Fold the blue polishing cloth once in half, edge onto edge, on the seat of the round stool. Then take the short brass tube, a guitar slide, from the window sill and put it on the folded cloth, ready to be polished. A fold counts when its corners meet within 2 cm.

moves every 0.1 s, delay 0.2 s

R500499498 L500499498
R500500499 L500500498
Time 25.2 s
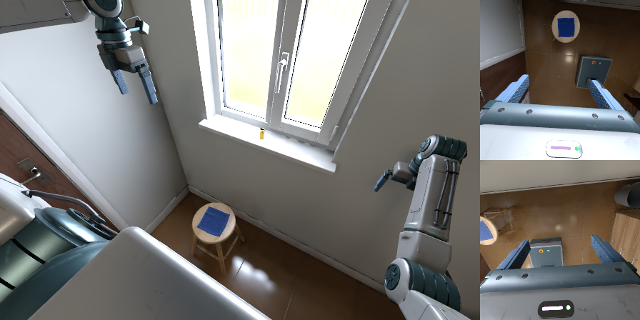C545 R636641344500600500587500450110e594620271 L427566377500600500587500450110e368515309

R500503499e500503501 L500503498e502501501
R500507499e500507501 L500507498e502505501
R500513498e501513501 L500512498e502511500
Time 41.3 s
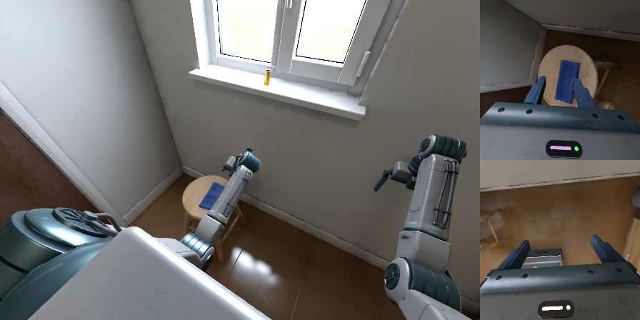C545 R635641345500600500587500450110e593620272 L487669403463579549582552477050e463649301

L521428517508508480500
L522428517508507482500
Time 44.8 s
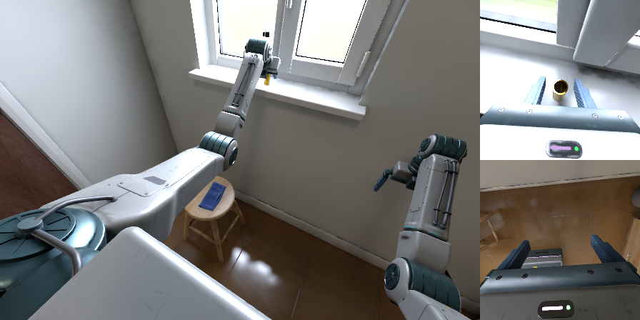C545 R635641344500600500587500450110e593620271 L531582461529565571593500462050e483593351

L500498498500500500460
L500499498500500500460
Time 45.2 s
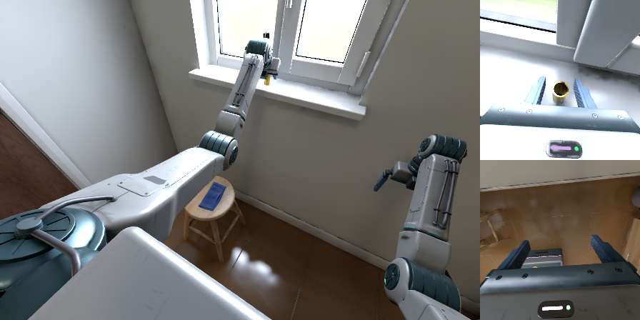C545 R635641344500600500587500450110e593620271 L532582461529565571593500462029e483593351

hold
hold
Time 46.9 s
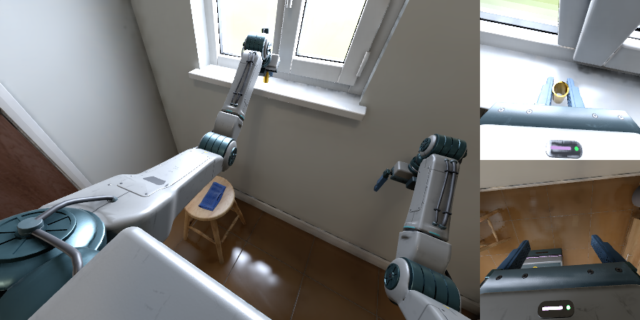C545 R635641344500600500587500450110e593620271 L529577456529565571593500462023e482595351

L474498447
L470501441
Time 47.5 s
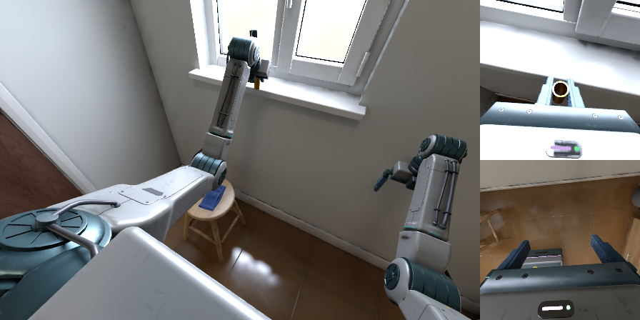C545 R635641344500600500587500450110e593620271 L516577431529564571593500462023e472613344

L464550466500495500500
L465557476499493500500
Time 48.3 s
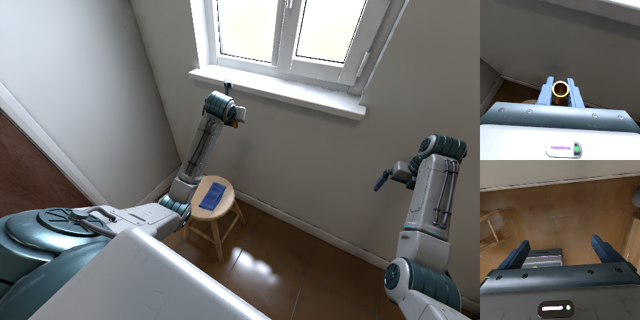C545 R635641344500600500587500450110e593620271 L494612416520564574597500474023e442638323

L469564488500493500500
L469564488500494500500
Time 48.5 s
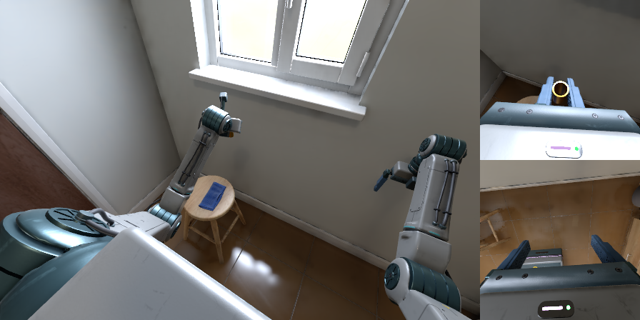C545 R635641344500600500587500450110e593620272 L489623414517564575598500478023e435641316

L469564488500494500500
L468564488500493500500
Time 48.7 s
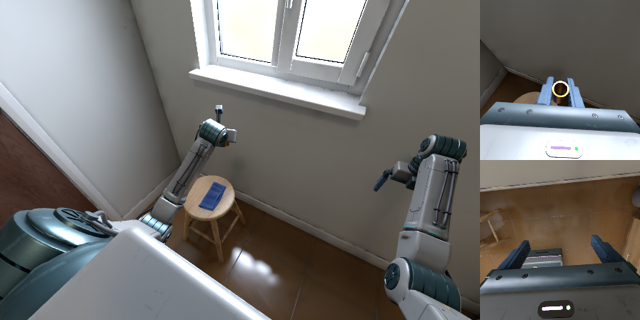C545 R635641344500600500587500450110e593620272 L484633412514564575598500481023e429644310

L468564489500491500500
L469563489500489501500
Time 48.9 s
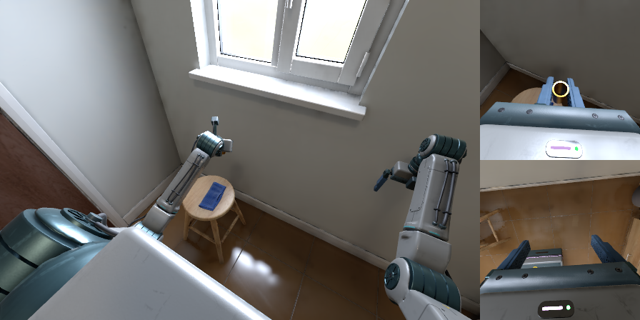C545 R635641345500600500587500450110e594620272 L479644411512564576599500485023e423646303

L473561490500491501500
L478558491500494500500
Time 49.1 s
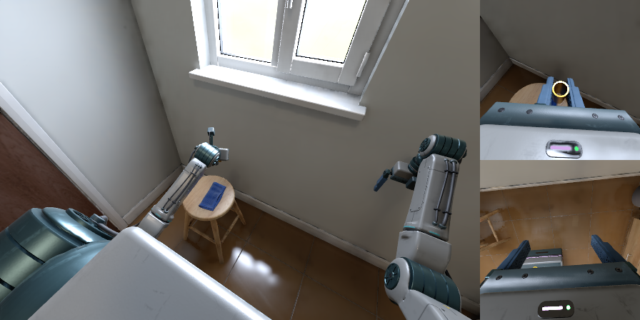C545 R635641345500600500587500450110e594620272 L474654409508565576600500490023e420647298

L481557492
L484556493
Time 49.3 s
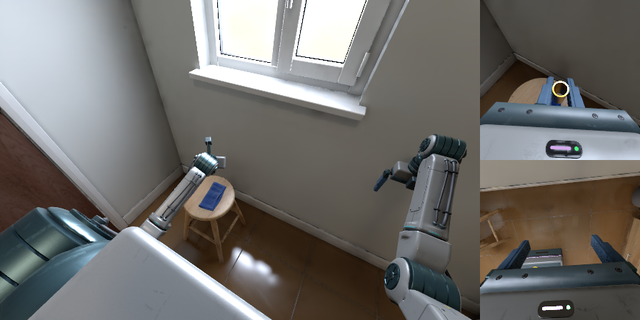C545 R635641345500600500587500450110e594620272 L470664408504564576600500495023e418648293

L486556494
L489556494
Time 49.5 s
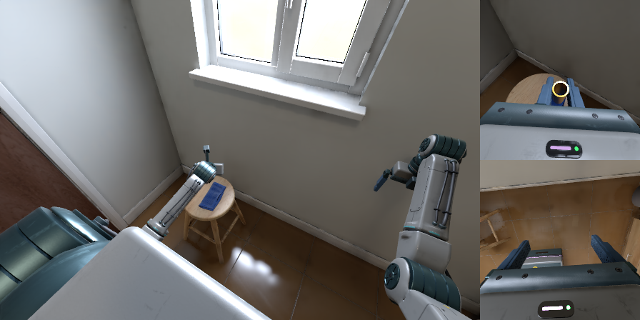C545 R635641345500600500587500450110e594620272 L468673407503565576600500496023e417649289

L491557495
L494556496
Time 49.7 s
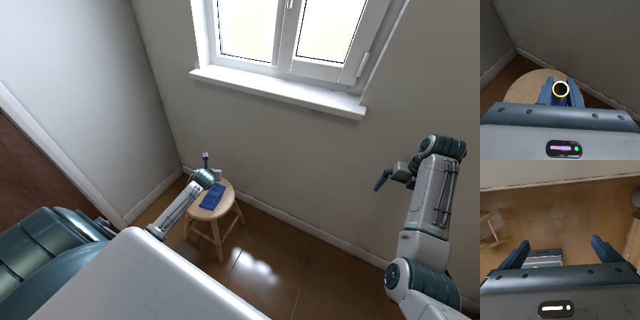C545 R635641345500600500587500450110e594620272 L466682407503564576600500496023e417650287

L496548497
L498538497
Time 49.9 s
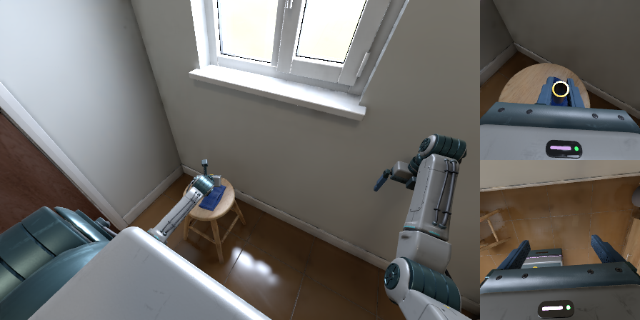C545 R635641345500600500587500450110e594620272 L464692406503564576600500496023e419651285

L499523498
hold
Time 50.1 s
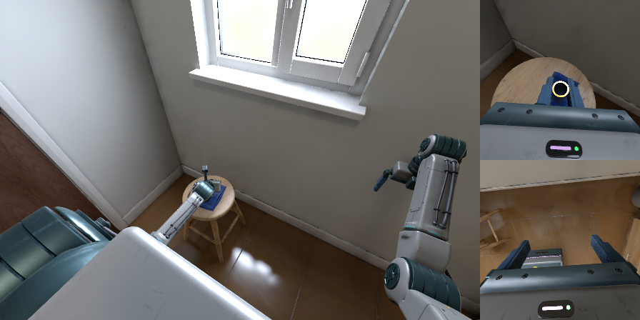C545 R635641345500600500587500450110e594620272 L464699406503565576600500496023e421651284

hold
hold
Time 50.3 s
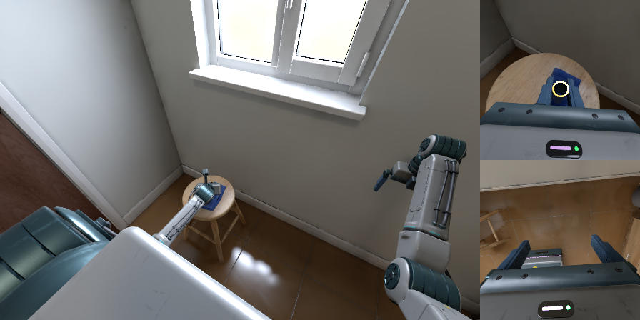C545 R635641345500600500587500450110e594620272 L464702406504564576600500496023e422652284

hold
hold
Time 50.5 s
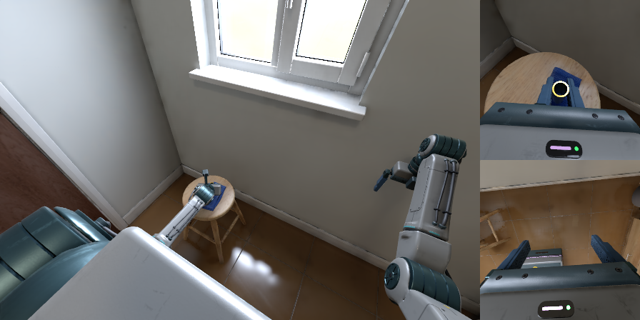C545 R635641345500600500587500450110e594620272 L464702406504565576600500496023e422652284

hold
hold
L501498500
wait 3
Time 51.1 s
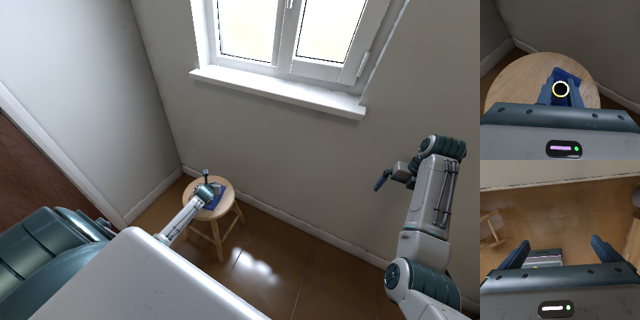C545 R635641345500600500587500450110e594620272 L464702406504565576600500496023e422652284

L500507499
L500516499
L500521499
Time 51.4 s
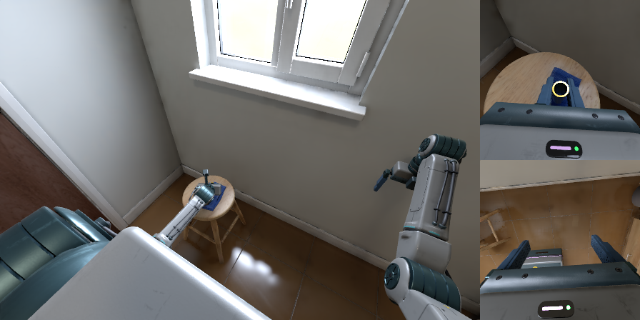C545 R635641345500600500587500450110e594620272 L464702406504565576600500496023e422652284

L500520499
L500516499
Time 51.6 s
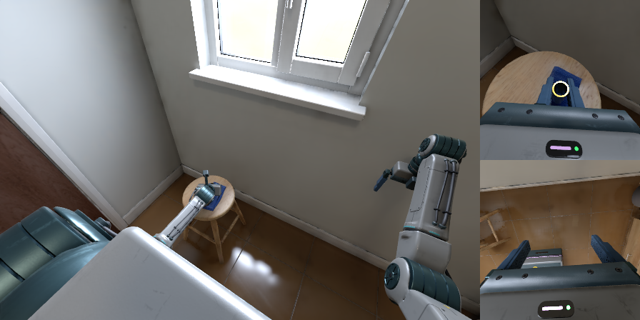C545 R635641345500600500587500450110e594620272 L464705406504565576600500496023e424652284

L500512499
L500510499
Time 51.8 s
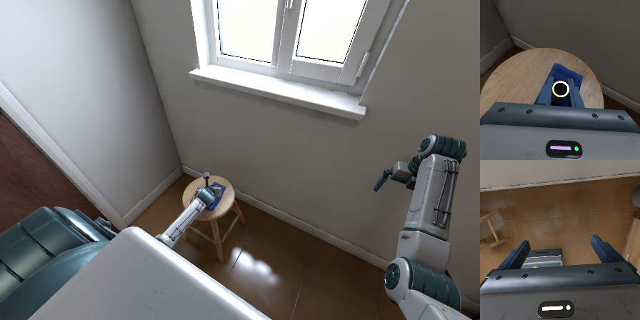C545 R635641345500600500587500450110e594620272 L464709406504565576600500496023e425652284

L500508499
L500506499
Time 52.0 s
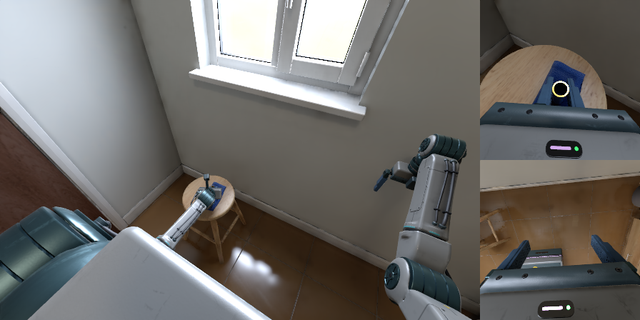C545 R635641345500600500587500450110e594620272 L464711406504565576600500496023e425653284

hold
hold
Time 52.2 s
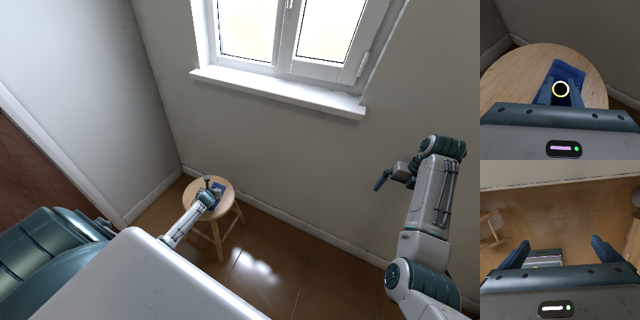C545 R635641345500600500587500450110e594620272 L464713406503565576600500496023e426653284

hold
L500499499500500500525
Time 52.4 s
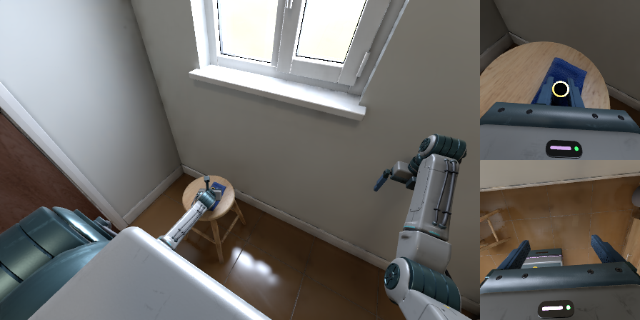C545 R635641345500600500587500450110e594620272 L464713406503565576600500496023e426653284

hold
hold
hold
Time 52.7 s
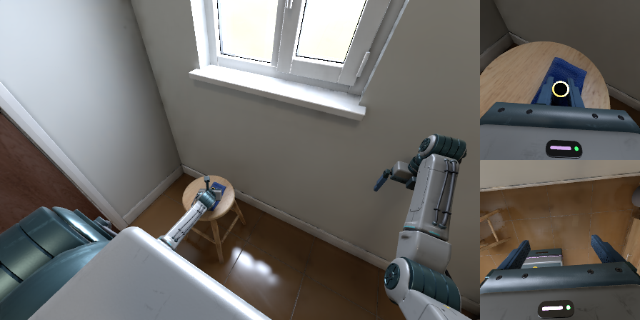C545 R635641345500600500587500450110e594620272 L464713406503565576600500496030e426653284

hold
hold
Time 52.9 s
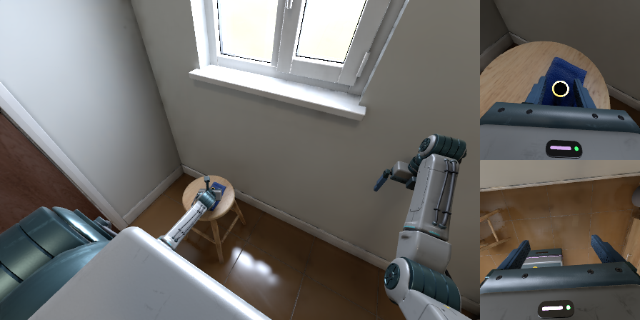C545 R635641345500600500587500450110e594620272 L464713406503565576600500496048e426653284

L500497498
L500490490
L499482480
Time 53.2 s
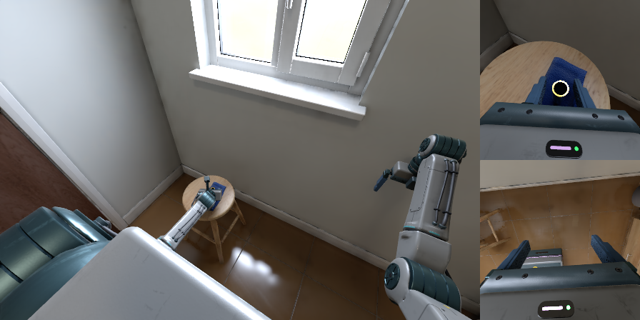C545 R635641345500600500587500450110e594620272 L464713406504565576600500496048e426653284

L499475469
L498471461
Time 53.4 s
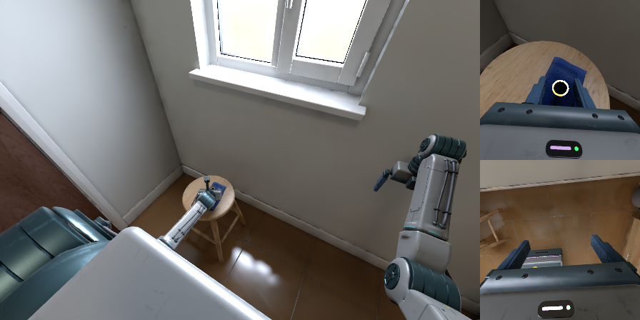C545 R635641345500600500587500450110e594620272 L464712404504565576600500496048e425653282

L498469452
L498468447
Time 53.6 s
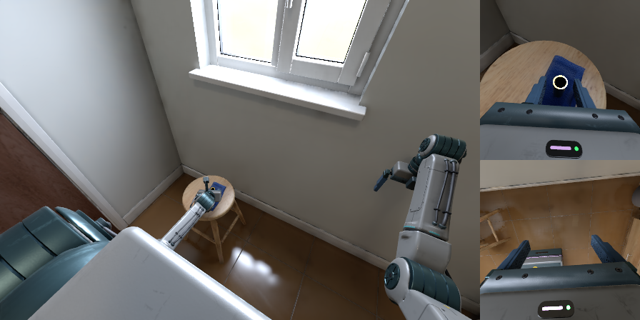C545 R635641345500600500587500450110e594620272 L464708399503565576600500496048e421653277

L498471448
L498476455
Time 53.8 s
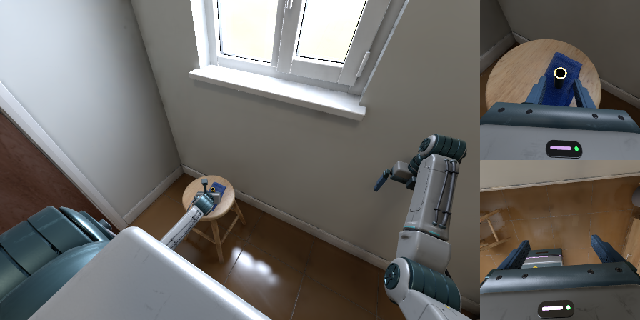C545 R635641345500600500587500450110e594620272 L464703392503565576600500496048e417652270

L499484470
L499491484
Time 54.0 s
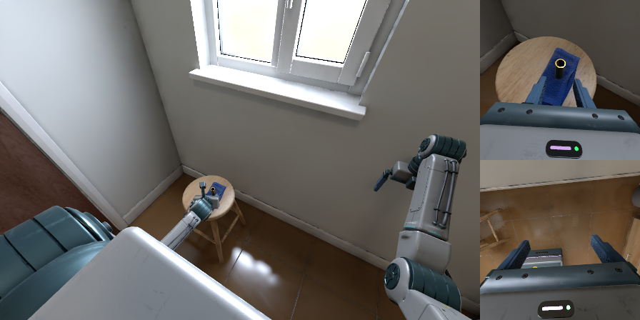C545 R635641345500600500587500450110e594620272 L463699384503565576600500496048e414651264

hold
R500499499
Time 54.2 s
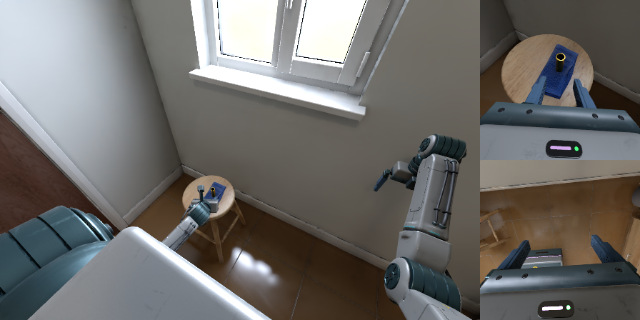C545 R635641345500600500587500450110e594620272 L463697379504565576600500496048e412651261

hold
hold
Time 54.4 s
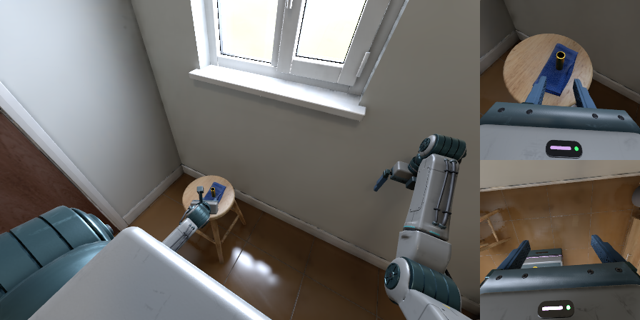C545 R635641345500600500587500450110e594620272 L463696378503565576600500496048e412651260

hold
hold
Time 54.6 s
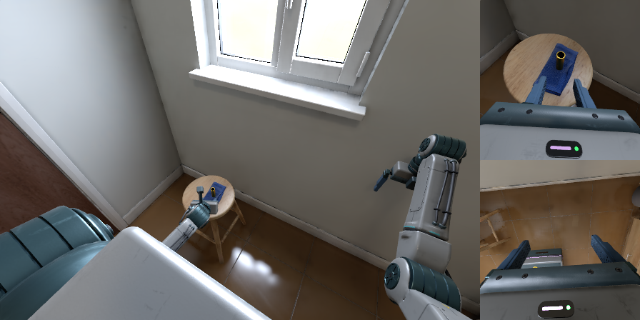C545 R635641345500600500587500450110e594620272 L463696378503565576600500496048e412651260

hold
hold
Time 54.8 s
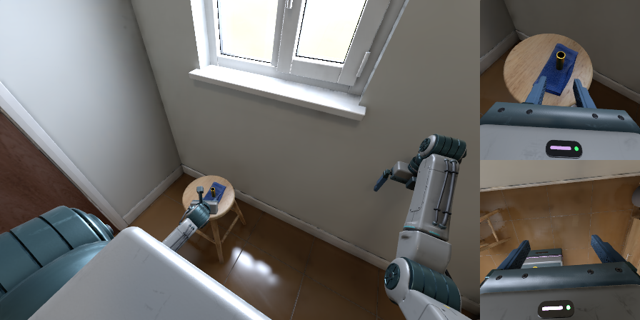C545 R635641345500600500587500450110e594620272 L463696378503565576600500496048e412651260

hold
hold
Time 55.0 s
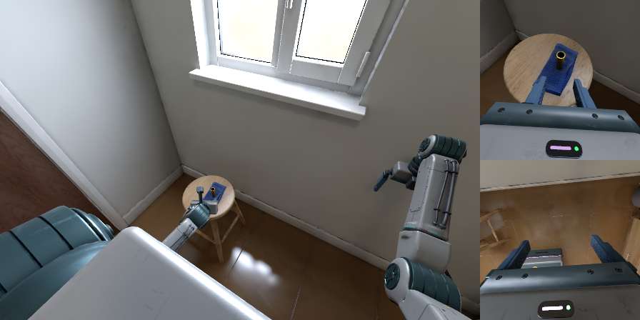C545 R635641345500600500587500450110e594620272 L463696378503565576600500496048e412651260

hold
hold
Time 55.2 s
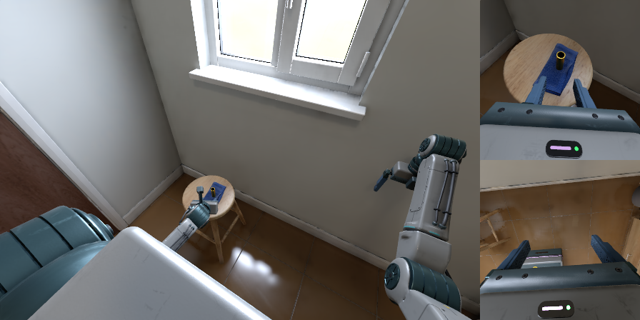C545 R635641345500600500587500450110e594620272 L463696378503565576600500496048e412651260

done
